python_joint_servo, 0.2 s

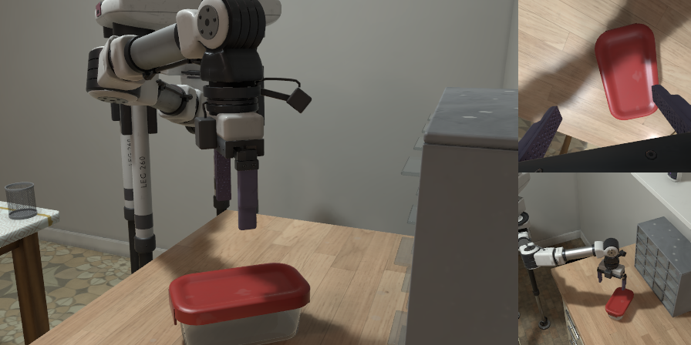R joints 51 108 -84 71 -75 100 -63, 826 -142 1068, 1 0 -100, 100 -9 1, 110. Torso joints 623. Camera 1378 -335 1265, -89 37 -26, 38 92 0
arm.servo_j([0.886, 1.877, -1.475, 1.232, -1.312, 1.745, -1.099])
arm.gripper.move(0.110)
torso.move(0.623)

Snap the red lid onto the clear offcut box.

finish()
